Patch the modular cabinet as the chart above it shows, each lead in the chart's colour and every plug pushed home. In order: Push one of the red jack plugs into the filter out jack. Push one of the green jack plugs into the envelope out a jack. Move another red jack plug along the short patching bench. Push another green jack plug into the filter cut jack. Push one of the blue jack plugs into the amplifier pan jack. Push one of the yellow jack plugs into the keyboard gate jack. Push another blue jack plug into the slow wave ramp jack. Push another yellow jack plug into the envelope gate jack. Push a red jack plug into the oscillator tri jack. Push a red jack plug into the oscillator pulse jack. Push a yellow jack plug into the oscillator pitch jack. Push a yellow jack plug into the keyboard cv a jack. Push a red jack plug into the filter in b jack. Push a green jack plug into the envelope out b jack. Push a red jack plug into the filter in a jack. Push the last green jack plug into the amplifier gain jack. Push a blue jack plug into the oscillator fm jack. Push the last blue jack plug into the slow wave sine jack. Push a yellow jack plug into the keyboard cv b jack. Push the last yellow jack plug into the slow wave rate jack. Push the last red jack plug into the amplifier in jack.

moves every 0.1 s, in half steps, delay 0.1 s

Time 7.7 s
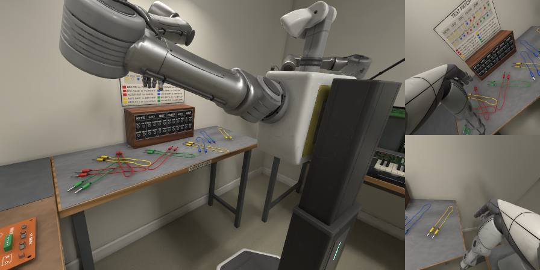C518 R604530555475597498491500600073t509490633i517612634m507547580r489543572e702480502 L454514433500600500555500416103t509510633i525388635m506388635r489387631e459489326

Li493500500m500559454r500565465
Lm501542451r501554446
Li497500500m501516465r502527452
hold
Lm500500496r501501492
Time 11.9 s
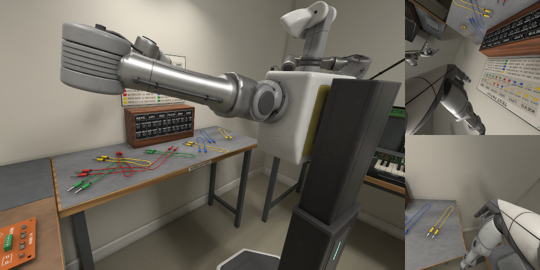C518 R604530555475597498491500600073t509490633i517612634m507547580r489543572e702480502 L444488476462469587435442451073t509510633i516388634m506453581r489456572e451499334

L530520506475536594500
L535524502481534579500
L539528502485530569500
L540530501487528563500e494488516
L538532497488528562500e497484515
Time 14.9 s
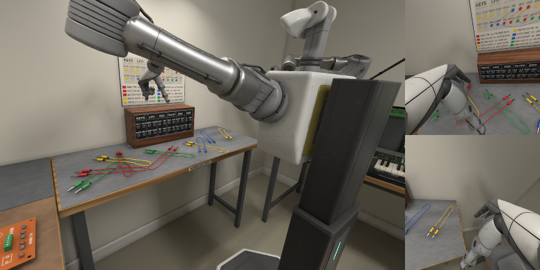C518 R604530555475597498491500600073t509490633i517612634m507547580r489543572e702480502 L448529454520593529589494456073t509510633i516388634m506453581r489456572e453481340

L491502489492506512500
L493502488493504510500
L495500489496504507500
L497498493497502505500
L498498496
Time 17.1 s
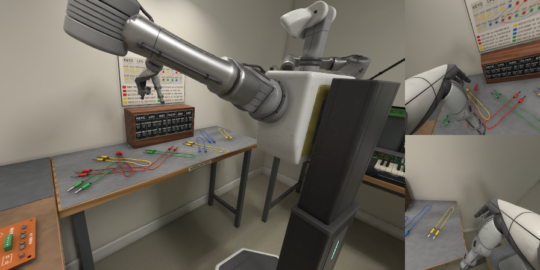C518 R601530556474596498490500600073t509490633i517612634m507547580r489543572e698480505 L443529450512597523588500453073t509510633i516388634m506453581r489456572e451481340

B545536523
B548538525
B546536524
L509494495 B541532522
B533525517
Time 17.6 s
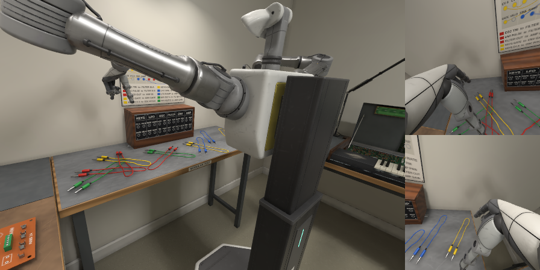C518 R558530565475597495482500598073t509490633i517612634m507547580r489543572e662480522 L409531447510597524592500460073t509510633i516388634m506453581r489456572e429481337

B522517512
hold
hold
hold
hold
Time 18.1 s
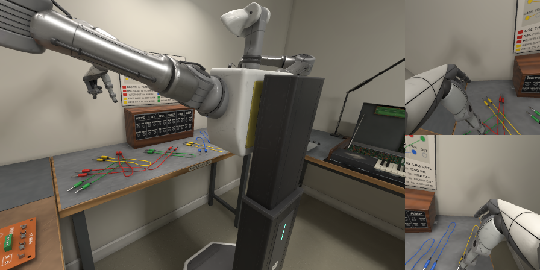C518 R541530567475597495479500598073t509490633i517612634m507547580r489543572e646481527 L397530444510597524593500463073t509510633i516388634m506453581r489456572e420481334

hold
hold
hold
hold
hold
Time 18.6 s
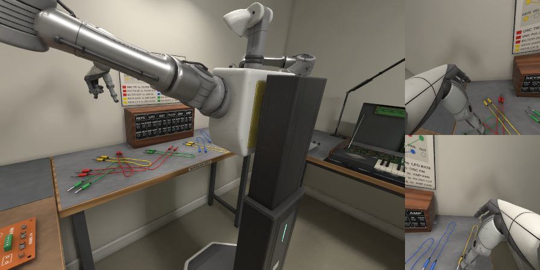C518 R541530567475597494479500598073t509490633i517612634m507547580r489543572e646480528 L397530444509597524593500463073t509510633i516388634m506453581r489456572e420481335

hold
hold
hold
hold
hold
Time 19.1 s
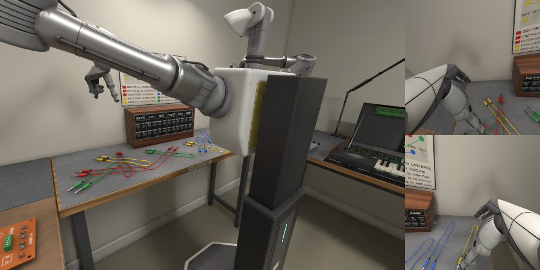C518 R542530567475597495479500598073t509490633i517612634m507547580r489543572e646480528 L397530444509597524593500463073t509510633i516388634m506453581r489456572e420481335

hold
hold
hold
hold
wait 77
L513498506t501496501i500506501
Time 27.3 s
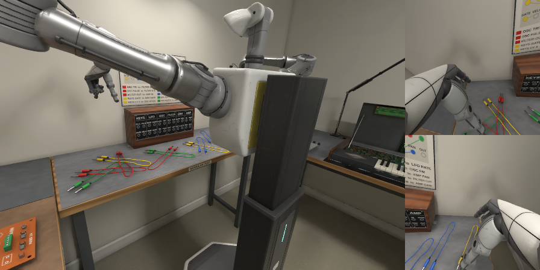C518 R542530567475597495479500598073t509490633i517612634m507547580r489543572e646480528 L397530444509597524593500463073t509510633i516388634m506453581r489456572e420481335

L527502515t501493501i500509501
L542514528503498500500t502490501i500511501
L557532539504498498500t502490500i500510500
L573550550507498498500t502490500i500510498
L582564558508496497500t502491497i500511494
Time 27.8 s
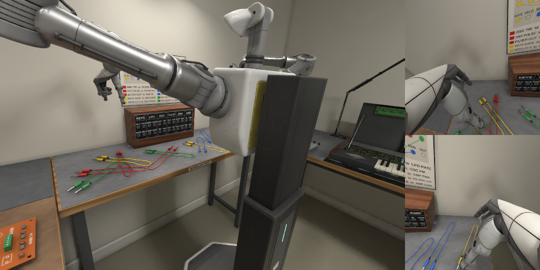C518 R542530567475597495479500598073t509490633i517612634m507547580r489543572e646480528 L405533450509596526593500464057t510500634i516400636m506453581r489456572e417478340

L586572559510494495500t502491494i500511491e458472609
L585574558511494496500t503490491i500510490e458476625
L583576557511494496500t502490491i500510494e459488645
L580578557512494495500t502490493i500510497e461506657
L580582557512494495500t502491497i501510500
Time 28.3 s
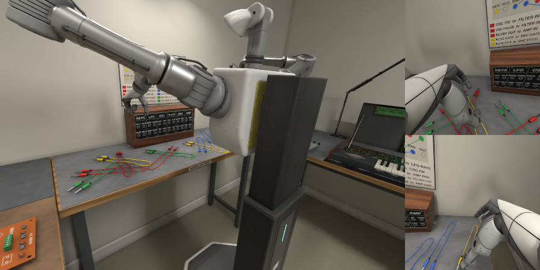C518 R542530567475597495479500598073t509490633i517612634m507547580r489543572e646480528 L427552465511593534595500468032t514484626i517418624m506453581r489456572e407473369

L579584555514494496500t501493499i501511500
L577586554514494496500i501505500
L574588552511494496500t501496500i501506500
L570592550511494496500t501495500i501504500e515600651
L564594548510496498500t501493500
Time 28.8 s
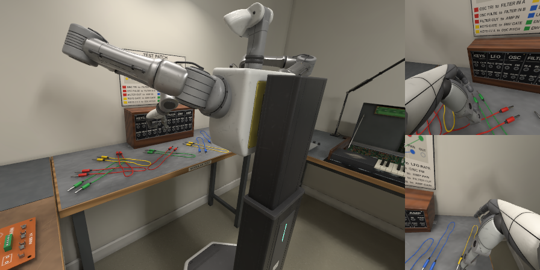C518 R542530567475597495479500598073t509490633i517612634m507547580r489543572e646480528 L447574481512589544596500473016t516474622i518430624m506453581r489456572e402488414

L554588539510496498500t501495500
L540576530t501495500
L524560518506498500500t500498499i500503498m500500499
L512544511t501493498i501508497m500500497r500500497
L505526504t500499500i500501500m501500500r500501500
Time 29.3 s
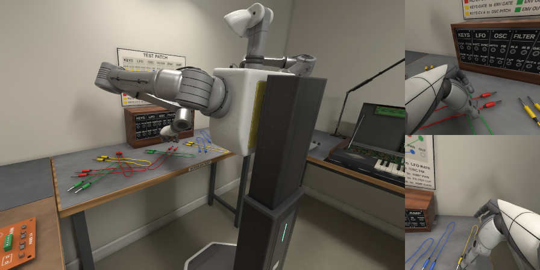C518 R542530567475597495479500598073t509490633i517612634m507547580r489543572e646480528 L460596491512585550597500476007t517466622i519433624m506453580r489456572e409512437

L503514500t500495499i500504499m500500499r500500499
Lt500501501i499496501m500500502r500500502
Lt500501501i499497501r500500501
hold
hold
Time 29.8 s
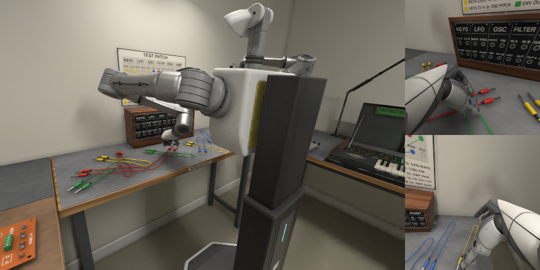C518 R542530567475597495479500598073t509490633i517612634m507547580r489543572e646480528 L461600492512585551597500476003t517463622i519435623m507453580r489457571e410516439

hold
hold
L497500497
hold
hold
hold
L500498497
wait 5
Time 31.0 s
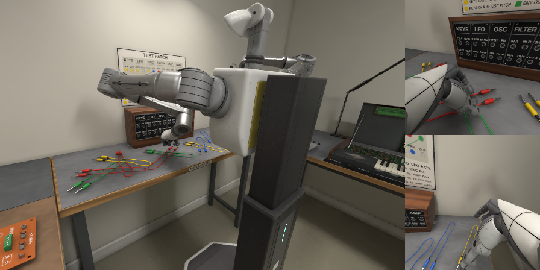C518 R542530567475597495479500598073t509490633i517612634m507547580r489543572e646480528 L460600492512585551597500476004t517464622i518434624m507453580r489457572e409516438

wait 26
L502502510502500501500
L509510523
L513522537502502504500
L514532542503504505500
L511542533503504505500
L506544521503502505500
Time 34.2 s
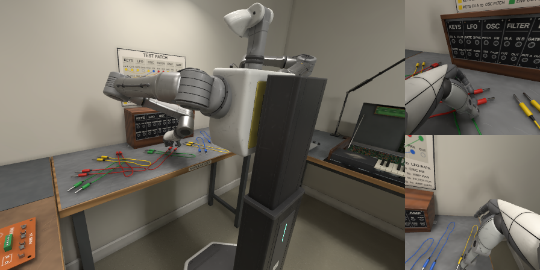C518 R542530567475597495479500598073t509490633i517612634m507547580r489543572e646480528 L462604499511585552597503475004t517464622i518434624m507453580r489457572e413520444

L503536508
L502522501
L500510497
L500504497
L503504497498502499500
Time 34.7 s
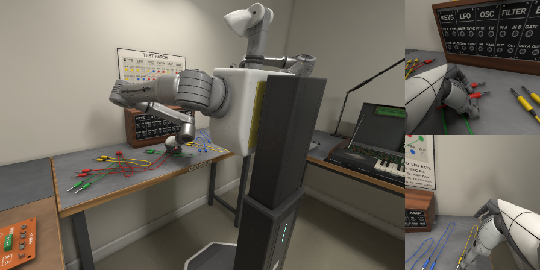C518 R542530567475597495479500598073t509490633i517612634m507547580r489543572e646480528 L463612503509584553596505474004t517464622i518434624m507453580r489457572e416526447

L504504495500502497500
L507504495498504493500
L510502495498508490500
L510500495498510493500
hold
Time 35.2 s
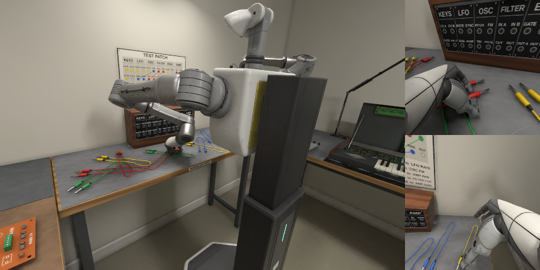C518 R542530567475597495479500598073t509490633i517612634m507547580r489543572e646480528 L465613502514585551596502471004t517464622i518434624m507453580r489457572e415526446

L504498495500504497500
hold
L500500497500500500500
L500500497
hold
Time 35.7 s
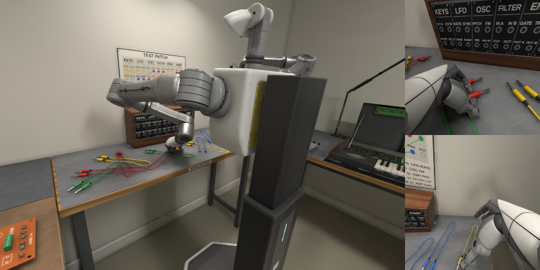C518 R542530567475597495479500598073t509490633i517612634m507547580r489543572e646480528 L466613502517585550595500468004t517464622i518434624m507453580r489457572e414525445

hold
hold
hold
hold
Lt500501500
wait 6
Li500501499
hold
hold
L500496497t500498500i500502500
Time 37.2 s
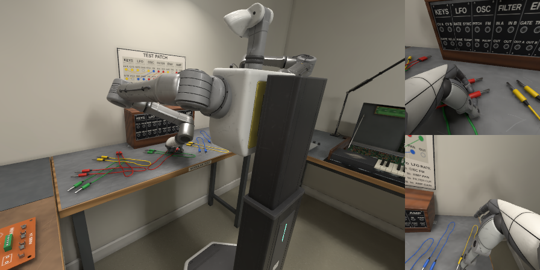C518 R542530567475597495479500598073t509490633i517612634m507547580r489543572e646480528 L466613502517585550595500468005t517465622i518434623m507453580r489457572e414526445

Lt501495500i501504501
hold
L500496500t500499500i500501500
L500492500t501491496i502510494m500500498r500500498
L500488497t502480491i504520487m500500496r500500497e503486505
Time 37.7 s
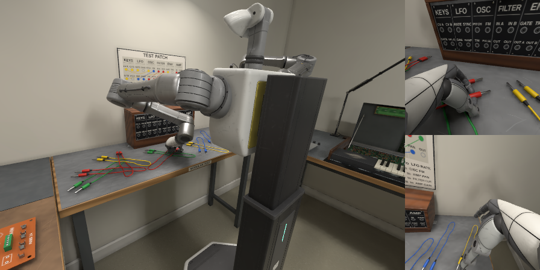C518 R542530567475597495479500598073t509490633i517612634m507547580r489543572e646480528 L466613502517585550595500468001t518462623i519436625m507453580r489457572e414525445

L500476497t503473486i505526482r500500497
L501460498500498500500t503474487i505524484m500500497r500500497
L506444502500488500500t503474488i505524485m500500497r500500497
L510432506500474500500t503474488m500500497r500500497
L514430515500458500500t503474488m500500497r500500497e536480547
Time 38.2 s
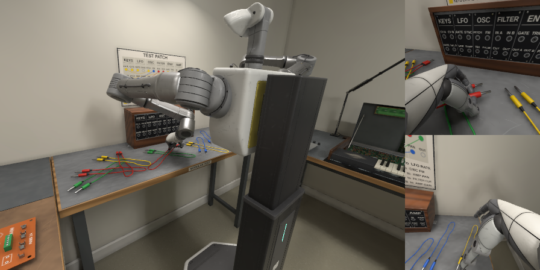C518 R542530567475597495479500598073t509490633i517612634m507547580r489543572e646480528 L466605502515585551596500471000t518461621i519438622m507453575r489457567e415519446

L518434521500450500500t503474488m500500497r500499497e557468568
L523444531499446502500t503474488m500500497r500499497e574458583
Re496498502 L525454538499444502500t503475488m500500497r500499497e582456579
L522464548500444500500t503475488m500500497e586460572
L517478554498444499500t503475488m500499498r500499498e585468564
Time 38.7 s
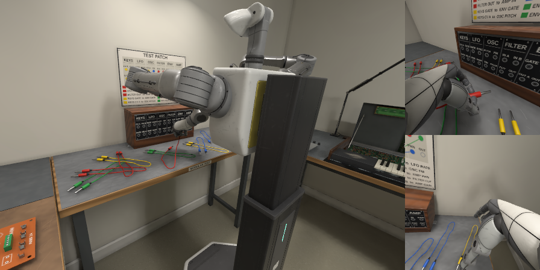C518 R542530568475597494479500598073t509490633i517612634m507547580r489543572e646480528 L470589509493585552599500514000t518460621i519438623m507453571r489456562e429511462

L506494561498444499500t503475488m500499498e580476554
L496506565500448500500t503475488m500499499r500498499e581488550
L486520562500456500500t503475488m500499499e568504538
L479522558500466500500t503475488
L475522544501482498500t503475488
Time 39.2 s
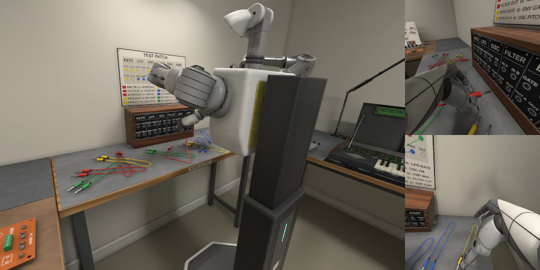C518 R542530567475597495479500598073t509490633i517612634m507547580r489543572e646480528 L470589525469585542581501558000t518460621i519438623m507452568r489454560e450506476

L477518530t503475488
L484512515t503475488
L492506506t503475488
Lt503475488
Lt503475488
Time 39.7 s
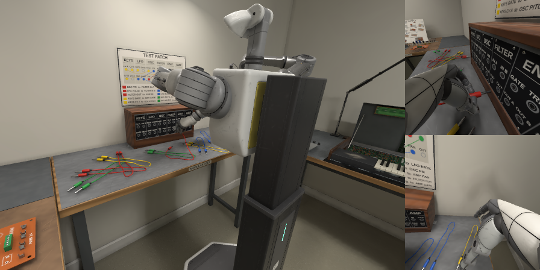C518 R542530567475597495479500598073t509490633i517612634m507547580r489543572e646480528 L465594533467586540576500565000t518460621i519438623m507451568r489453560e453510477

Lt503475488
Lt503475488
Lt503475488
Lt503475488
Lt503475488
Lt503475488
Lt503475488
Lt503475488
Lt503475488
Lt503475488
Lt503475488
Lt503475488
Lt503475488
Lt503475488
Lt503475488
Lt503475488
L498498499t503475488
L496500502503498503500t503475488
L493502508506496505500t503475488
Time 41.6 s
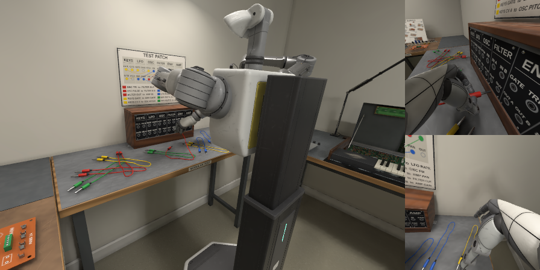C518 R542530567475597495479500598073t509490633i517612634m507547580r489543572e646480528 L465594533467585540577500564000t518460621i519438623m507451568r489453560e453510477

L491502511506496505500t503475488
L489500512505496504500t503475488
L489500509t503475488
L491500508t503475488
L493498505t503475488
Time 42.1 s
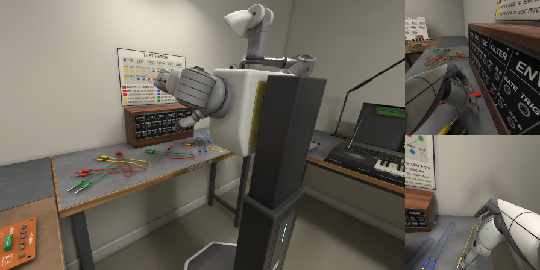C518 R542530567475597495479500598073t509490633i517612634m507547580r489543572e646480528 L463595536463583542574500567000t518460621i519438623m507451568r489453560e455511478

L495498503t503475488
Lt503475488
L498498499t503475488
Lt503475488
Lt503475488
Lt503475488
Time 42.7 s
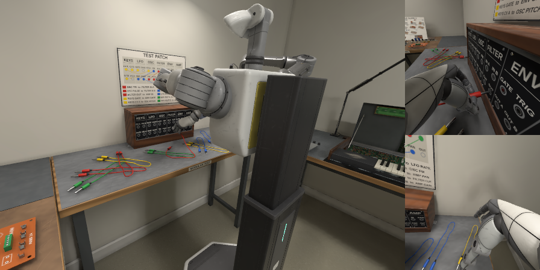C518 R542530567475597495479500598073t509490633i517612634m507547580r489543572e646480528 L462595538463583542575500567000t518460621i519438623m507451568r489453560e455512478

Lt503475488
Lt503475488
Lt503475488
Lt503475488
Lt503475488
Lt503475488
Lt503475488
Lt503475488
Lt503475488
Lt503475488
Lt503475488
Lt503475488
L497498500t504470484i506528480
L492498506t504469483i506529479
L487498512t504468483i506530479
L483498514t505468483
L480498517t505468483
L479498518t504468483
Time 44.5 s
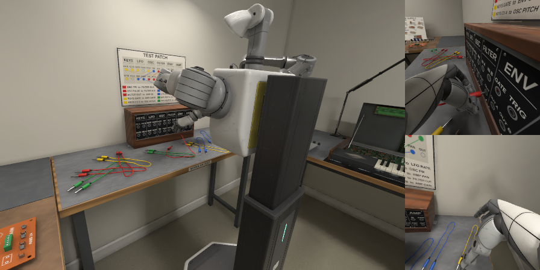C518 R542530567475597495479500598073t509490633i517612634m507547580r489543572e646480528 L460595540463583542575500567000t518460621i519438623m507451568r489453560e455512478

L477498520t504469483
L480500517t504469483
L485500511t504468483
Lt504468483
Lt504468483
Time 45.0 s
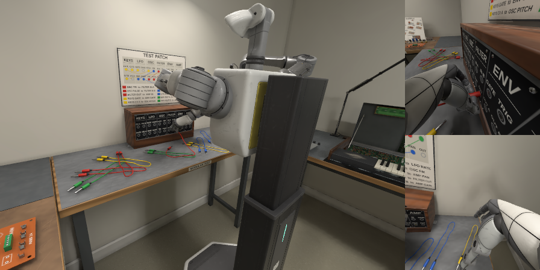C518 R542530567475597495479500598073t509490633i517612634m507547580r489543572e646480528 L458594543463583542575500566000t518460621i519437622m507451568r489453560e456513479

L486500509t504468483
Lt504468483
Lt504468483i507530479
Lt504468483
Lt504468483
Lt504468483
Lt504468483
Lt504468483
Lt504468483
Lt504468483
Lt504468483
Lt504468483
Lt504468483
Lt504468483
Lt504468483
Lt504468483
Lt504468483
Lt504468483
Lt504468483
Lt504468483
Lt504468483
Lt504468483
Lt504468483
Lt504468483
Lt504468483
Lt504468483
Lt504468483
Lt504468483
Lt504468483
Lt504468483
Lt504468483
Lt504468483
Lt504468483
Lt504468483
Lt504468483
Lt504468483
Lt504468483
Lt504468483
Lt504468483
Lt504468483
Lt504468483
Lt504468483
Lt504468483
Lt504468483
Lt504468483
Lt504468483
Lt504468483
Lt504468483
Lt504468483
Lt504468483
Lt504468483
L488500508t503475489i505524486
L492500503t501491497i502509496
L498498499500500500500t500501500i500500501
L500498497i500499500
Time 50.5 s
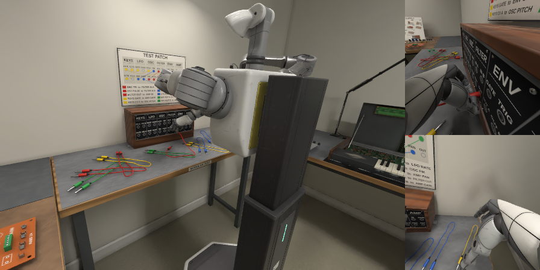C518 R542530567475597495479500598073t509490633i517612634m507547580r489543572e646480528 L458594543463583542575500566000t518460621i519437622m507451568r489453560e456513479

L500498497t500501500
L502490494
L508480488
L514464475
L518450458500498500500m500501502r500501502
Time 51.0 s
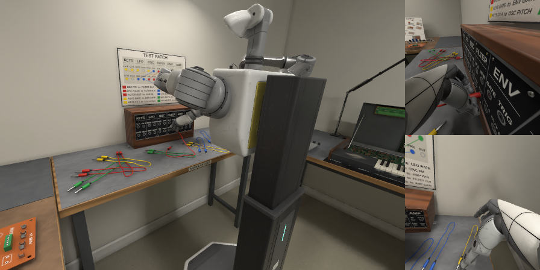C518 R542530568475597495479500598073t509490633i517612634m507547580r489543572e646480528 L458593542463583542575500566002t518462621i519436623m507451568r489453560e455511478

L515444434500488500500t500501501i500499501m500501506r500502505
L507444413498478499500t500502501r500503507e479442484
L491458394497466497500i499498501m500500507r500502507e483432483
L478472382497456497500t500502500m500500506r500501506e483432480
L465494376497448497500t500501500m500500502e476450476
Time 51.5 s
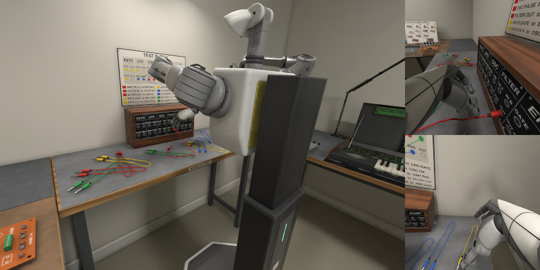C518 R542530567475597495479500598073t509490633i517612634m507547580r489543572e646480528 L460580524458583537565499576003t517463622i519435623m507452574r489456567e449497474

L453512380497446497500m500500502e457482470
L447534387497446497500m500500502r500500501e440518466
L445552396497450497500
L452564418497460497500m500500502
L462566443497470497500m500500502
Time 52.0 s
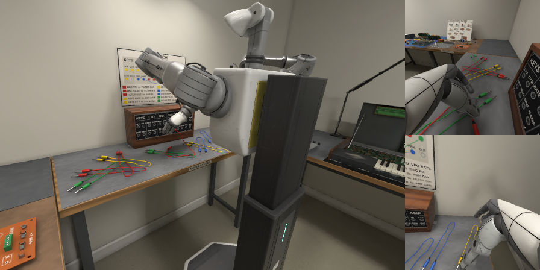C518 R542530567475597495479500598073t509490633i517612634m507547580r489543572e646480528 L448585495448584515527499596005t517464622i518434624m507453579r489457571e437493466

L476558466498482499500
L486544483
L494526492500498500500
L495514496
L497506497
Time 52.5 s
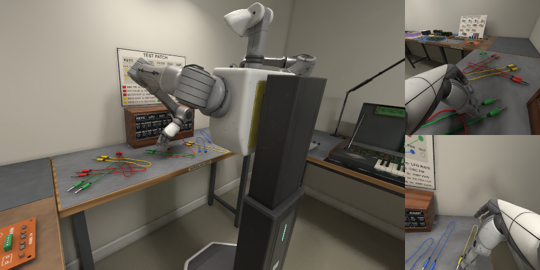C518 R542530567475597495479500598073t509490633i517612634m507547580r489543572e646480527 L442599486447585506512500599004t517464622i518434624m507453580r489457571e431504463

hold
hold
hold
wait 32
L487502497503500500500
L473510498508500499500
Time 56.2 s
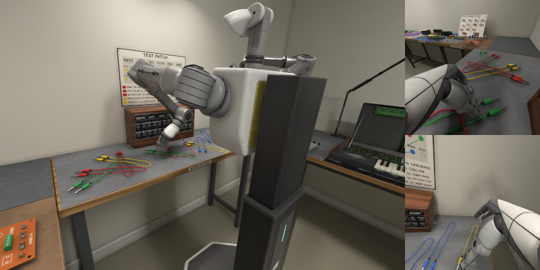C518 R542530567475597495479500598073t509490633i517612634m507547580r489543572e646480528 L441600487447585506512500599004t517464622i518434624m507453580r489457571e431504463

L459522496515500498500
L453532496520500499500
L460540497518500500500
L476544497514502499500
L489534498
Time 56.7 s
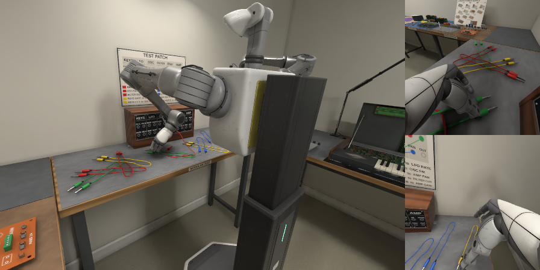C518 R542530567475597495479500598073t509490633i517612634m507547580r489543572e646480528 L431608487448584518512487598004t517464622i518434624m507453580r489457571e425506458

L494522498
L498510499
L500506497
L500500494
L499498492497498500500
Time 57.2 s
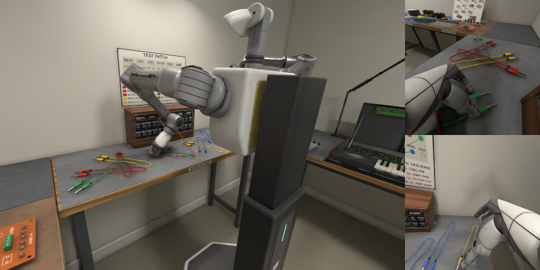C518 R542530567475597495479500598073t509490633i517612634m507547580r489543572e646480527 L430612487449583520513485598004t517464622i518434624m507453580r489457571e424510458

L499498489494496500500
L501500487493494502500
L499502486489492501500
L498502485486488501500
L498504485484488500500
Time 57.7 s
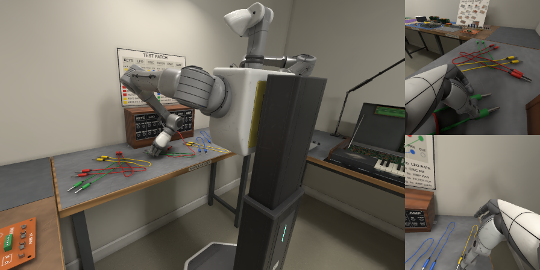C518 R542530567475597495479500598073t509490633i517612634m507547580r489543572e646480527 L430612485447584511508492599006t517466622i518434624m507453580r489457571e425511458

L498504485484488500500
L496506486490490499500
L496506489t500499501
L498502493499496502500
hold
